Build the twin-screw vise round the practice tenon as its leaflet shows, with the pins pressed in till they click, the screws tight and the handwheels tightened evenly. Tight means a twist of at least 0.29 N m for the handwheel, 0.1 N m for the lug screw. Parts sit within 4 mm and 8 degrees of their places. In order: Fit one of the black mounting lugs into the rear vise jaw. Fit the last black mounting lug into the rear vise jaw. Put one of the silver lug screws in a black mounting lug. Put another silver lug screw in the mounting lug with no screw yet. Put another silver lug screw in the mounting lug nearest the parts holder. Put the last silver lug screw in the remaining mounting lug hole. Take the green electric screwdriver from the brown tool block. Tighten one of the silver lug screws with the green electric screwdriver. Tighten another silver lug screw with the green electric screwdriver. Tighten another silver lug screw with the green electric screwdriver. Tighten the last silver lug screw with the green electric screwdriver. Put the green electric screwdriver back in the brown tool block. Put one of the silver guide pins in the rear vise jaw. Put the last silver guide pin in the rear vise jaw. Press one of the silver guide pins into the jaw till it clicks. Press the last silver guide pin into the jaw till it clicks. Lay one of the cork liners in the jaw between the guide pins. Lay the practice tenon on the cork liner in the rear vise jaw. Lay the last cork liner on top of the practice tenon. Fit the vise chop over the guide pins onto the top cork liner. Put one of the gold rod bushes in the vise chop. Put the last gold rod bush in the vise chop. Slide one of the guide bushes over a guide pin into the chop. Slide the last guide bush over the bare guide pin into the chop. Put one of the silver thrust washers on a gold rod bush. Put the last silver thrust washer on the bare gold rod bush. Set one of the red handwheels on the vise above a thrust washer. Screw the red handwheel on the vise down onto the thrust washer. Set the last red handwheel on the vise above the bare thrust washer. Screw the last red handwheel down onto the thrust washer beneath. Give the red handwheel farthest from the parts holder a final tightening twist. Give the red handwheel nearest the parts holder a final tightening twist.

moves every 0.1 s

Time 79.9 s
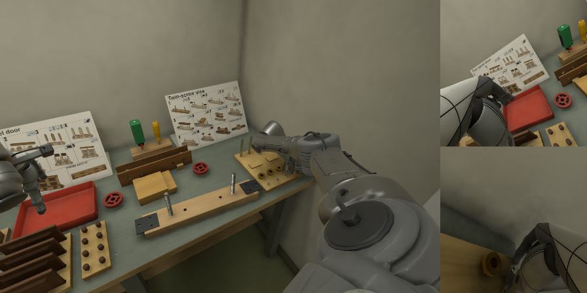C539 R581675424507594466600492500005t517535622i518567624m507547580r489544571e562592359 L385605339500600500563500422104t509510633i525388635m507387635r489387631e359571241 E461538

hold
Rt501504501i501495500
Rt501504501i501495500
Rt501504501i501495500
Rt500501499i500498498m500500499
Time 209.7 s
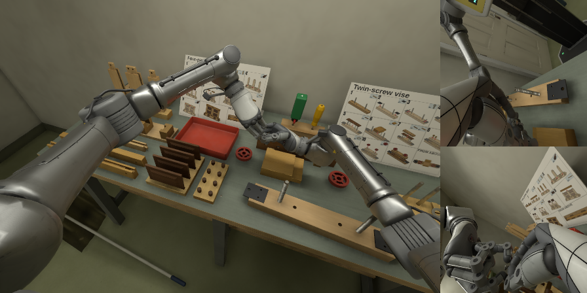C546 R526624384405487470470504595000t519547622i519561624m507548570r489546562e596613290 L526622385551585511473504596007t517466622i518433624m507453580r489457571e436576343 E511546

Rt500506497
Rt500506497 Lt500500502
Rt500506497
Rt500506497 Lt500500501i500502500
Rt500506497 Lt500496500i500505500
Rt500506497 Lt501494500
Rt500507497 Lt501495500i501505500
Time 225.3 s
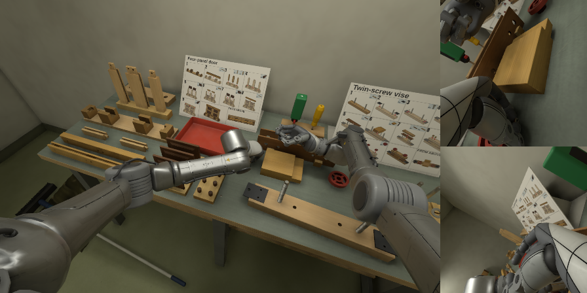C546 R548633392405486471470504595006t517534622i519567624m506547580r489543571e581601308 L526677399489597522412501453000t518459623i519438623m507452575r489456568e440612326 E511546

hold
L498503496
L498503493
L497503490499500500500
L495503488
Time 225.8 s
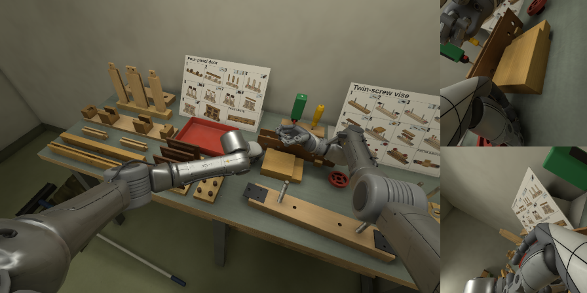C546 R548633392405486471470504595006t517534622i519567624m506547580r489543571e581601308 L526677397489597522412501453000t518458622i519438623m507452574r489456566e438613325 E511546

L493503487
L492503486
L491503485
L491503485
L491503485
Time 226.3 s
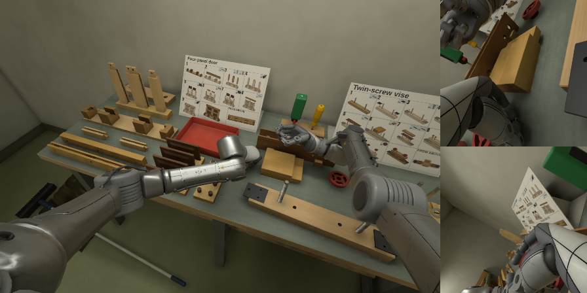C546 R548633392405486471470504595006t517534622i519567624m506547580r489543571e581601308 L523677391489597522412501453000t518458622i519438623m507452574r489456566e432615322 E511546

L491503486
L491503486
L492503487
L494503491
hold
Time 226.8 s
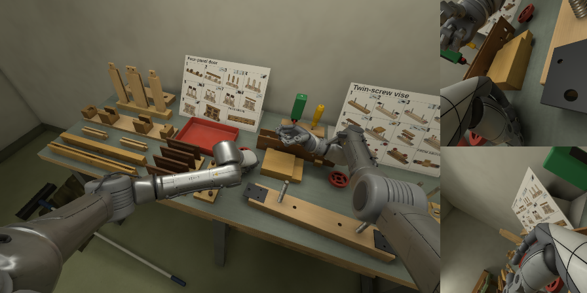C546 R548633392405486471470504595006t517534622i519567624m506547580r489543571e581601308 L520677386489597522412501453000t518458622i519437623m507452574r489456566e427618320 E511546

Lt500497499m500500499r500499499
hold
L498503497499501501500
L498503495499503501500
L498503493499505500500e497494505
Re500501500 L498503490499508500500
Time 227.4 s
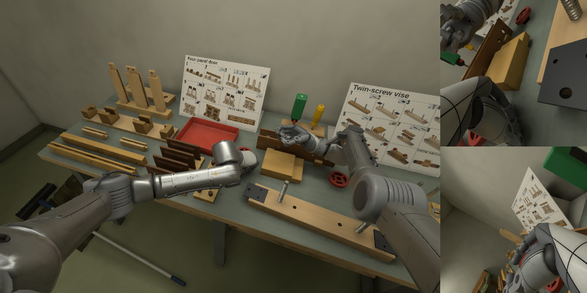C546 R548633392405486471470504595006t517534622i519567624m506547580r489543571e581600308 L520677385490597522410500456000t518458622i519438623m507452573r489455565e426617320 E511546

L498503489498510500500
L498503487498511500500
L498503487497511500500
L498503487497511500500
L498503489498509500500
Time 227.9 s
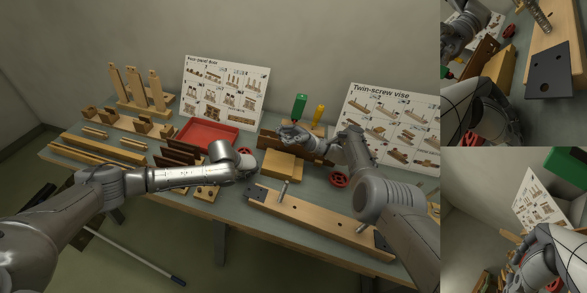C546 R548633392405487471470504595006t517534622i519567624m506547580r489543571e581601307 L520677380494598520404500473000t518458622i519438623m507452573r489455565e422612324 E511546

L498503491498507500500
L499503492498506500500
L499503494499504500500
hold
hold
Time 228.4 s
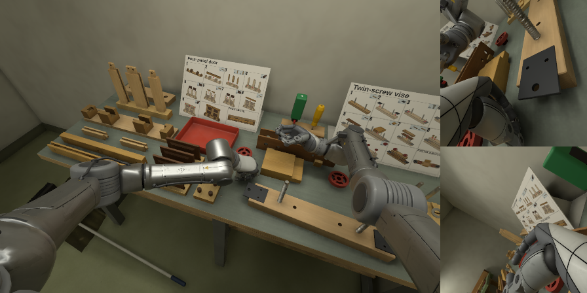C546 R548633392405486471470504595006t517534622i519567624m506547580r489543571e581601307 L520677377496598520402500481000t518458622i519438623m507452573r489455565e420609325 E511546

hold
L500499499500500500500
hold
hold
hold
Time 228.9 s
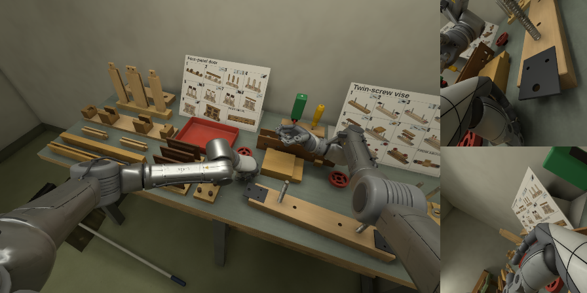C546 R548633392405486471470504595006t517534622i519567624m506547580r489543571e581601307 L520677377496598519402500481000t518458623i519438624m507452573r489455565e420609325 E511546

Lt499497499
Lt500498500i500502500
Lt500501500i500500499
Li500499500
Li500499500
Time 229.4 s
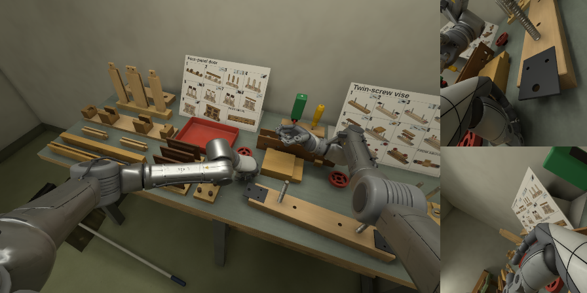C546 R548633392405486471470504595006t517534622i519567624m506547580r489543571e581601307 L520677377496598519402500481000t518459623i519438624m507452573r489455565e420609325 E511546

Lt500501500i500499500
Lt500502500i500498500
Lt499506500i499494500m500500501r500500501
Lt499509499i499492500m500500502r500501503
Lt498509499i498492500m500501505r500501504
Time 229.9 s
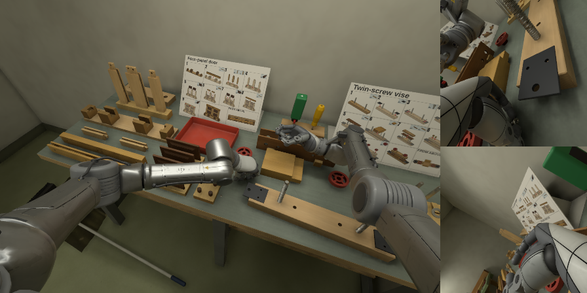C546 R548633392405486471470504595006t517534622i519567624m506547580r489543571e581601307 L520677377496598519402500481006t517465622i519432623m507452574r489455566e420609325 E511546

Lt500504499i499494500m500500505r500501504
Lt500499500m500500504
Lr500500502
Li499500501m500500501
Li500501501m500500501r500500501
Li500502501
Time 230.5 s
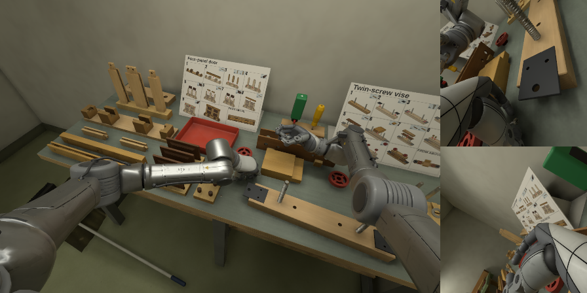C546 R548633392405486471470504595006t517534622i519567624m506547580r489543571e581601307 L520677377496598520402500481011t517467622i517427624m507453580r489456571e420609325 E511546

L499498499
L499495498i500501500
L498493499498500500500t500499500i500504499
L499493500495500500500i500503499
L499494502492500499500t500497500i501504499m500500498r500500498
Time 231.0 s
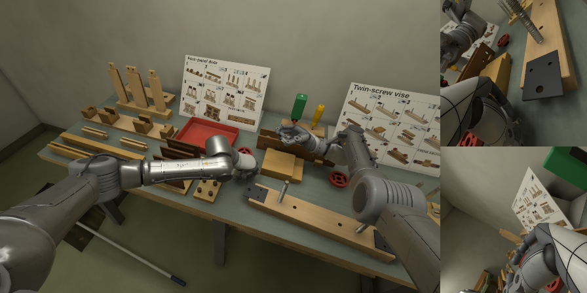C546 R548633392405487471470504595006t517534622i519567624m506547580r489543571e581601307 L519675377496599515402499481009t517466622i518430624m507453580r489456571e420607326 E511546

L500496503488500498500t500499500i500503500m500500501r500501500
L499496504485500497500t500498499i500502499m500500499r500500499
L499496505483500497500t500501500i500501500m500500501r500500501
L498495505484500497500
L499495504485500497500
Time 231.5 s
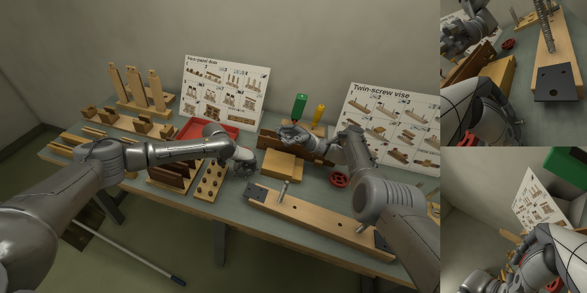C546 R548633392405486471470504595006t517534622i519567624m506547580r489543571e581602307 L519674379501600492402499481007t517465622i518432623m507453580r489457571e424600332 E511546

L499496503486500497500
L499496503488500497500
L499497502491500498500
L499498502493500499500
L500498501495500500500
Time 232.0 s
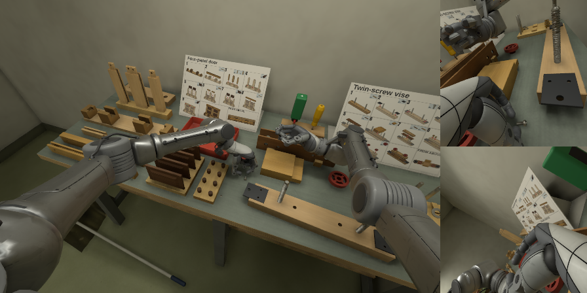C546 R548633392405486471470504595006t517534622i519567624m506547580r489543571e581602307 L519673380505596472402500481007t517466622i518432623m507453580r489457571e430599334 E511546

L500498499
hold
hold
hold
L500500499500503500500t500499500i500501500
L501501499500507500500t500498499i500503499m500500498r500500498
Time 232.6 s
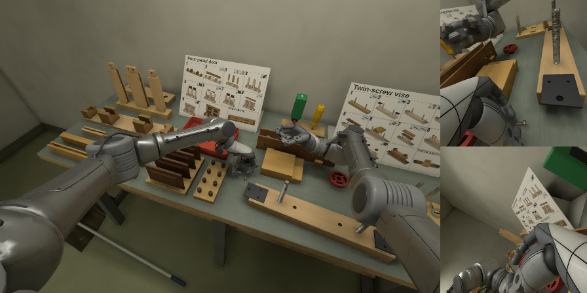C546 R548633392405487471470504595006t517534622i519567624m506547580r489543571e581602307 L519673380504595470401499484007t517465622i518432623m507453580r489457571e432598334 E511546

L502502499500511500500t500499500i500501500m500500501r500500501
L503502498500513500500t500500501m500500501r500500501
L503502498500516500500t500501501r500500501
L504502498500517500500
L504502498500516500500
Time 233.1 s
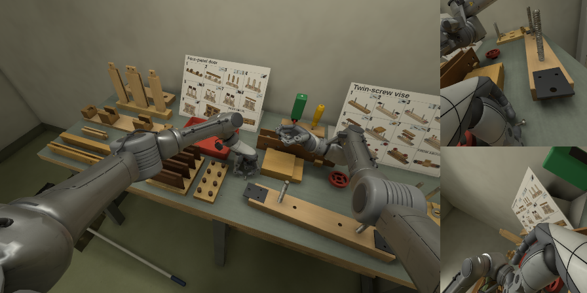C546 R548633392405487471470504595006t517534622i519567624m506547580r489543571e581602307 L520674380498595470400500507006t517465622i518433623m507453580r489457571e446597335 E511546

L503501498500513500500
L502500500501511500500
L501499498501509500500e559483493
Re501495503 L500500494500506501500
L499500492e525498492
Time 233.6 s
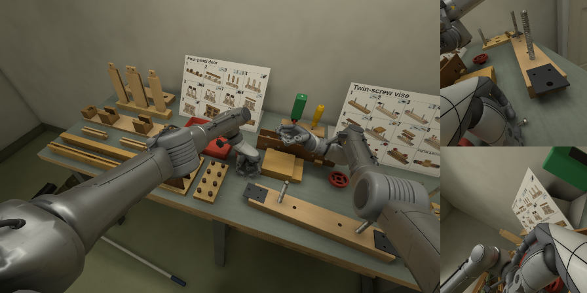C546 R548633392405486471470504595006t517534622i519567624m506547580r489543571e581599308 L521676380493595471403500525006t517465622i518433623m507453580r489457571e468591333 E511546

Re499505498 L497499494e509504495
Le503504497
hold
hold
Le495503500
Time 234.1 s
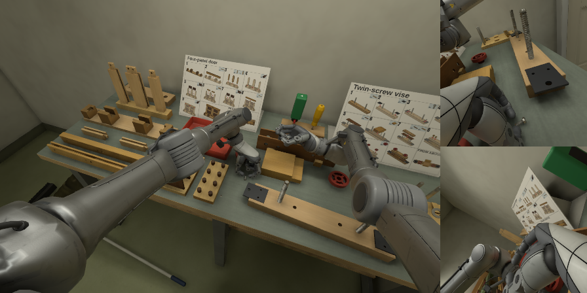C546 R548633392405486471470504595006t517534622i519567624m506547580r489543571e581601307 L521676380492595471403500525006t517465622i518433623m507453580r489457571e471592332 E511546

R498496495e498513493 L498496495e483512501
R498496495e497527488 Le475519502
Re497532487 Le476522503
Re497529491 Le482520503
Re498525494 Le487517503
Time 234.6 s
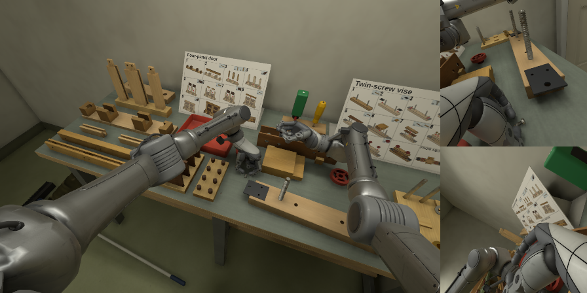C546 R548627391405487471470505595006t517534622i519567624m506547580r489543571e580610301 L521671380492596471403499526006t517465622i518433623m507453580r489457571e459596333 E511546

Re499520497 Le492514503
Re500514500 L499498498e497510503
R499499498 Le501506502
R499499498
hold
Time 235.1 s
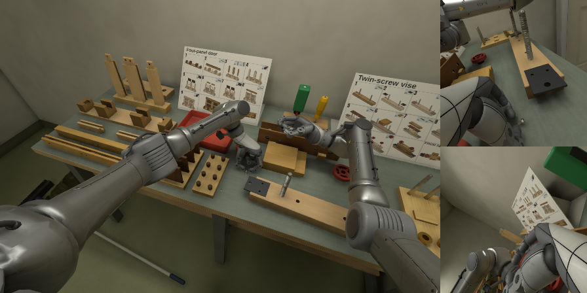C546 R548622391405487471470505595006t517534622i519567624m506547580r489543571e579614298 L521666380492595471403500525006t517465622i518433623m507453580r489457571e454598334 E511546

hold
hold
L500501498501501500500
L500503498
L500504498500501499500
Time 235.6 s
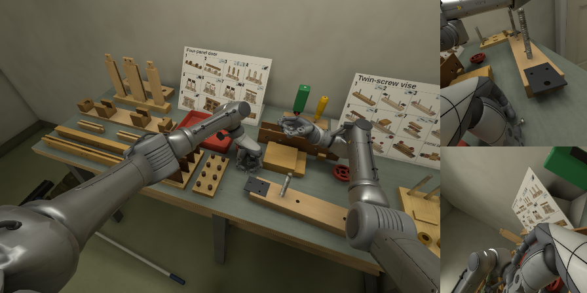C546 R548622391405486471470504595006t517534622i519567624m506547580r489543571e579614298 L521667380492596472404500526006t517465622i518433623m507453580r489457571e455597333 E511546

L499503498500501499500
L499502498
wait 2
Li500500501
Lt500499501i500501501
L498500498t500496501i500504501
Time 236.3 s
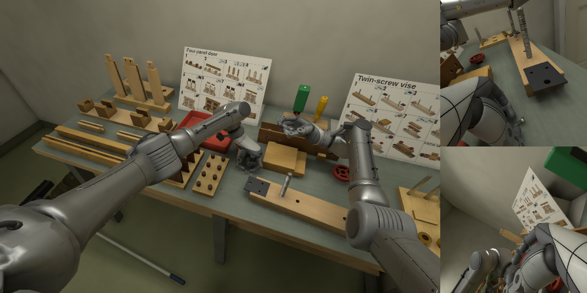C546 R548622391405486471470504595006t517534622i519567624m506547580r489543571e579614299 L522667380493596472404500527006t517465622i519433623m507453580r489457571e456597334 E511546

Lt501496500
Lt501495500i501505500
L499500497t501495500i501505500
Lt501495500i501505500
Lt501495500i500505500
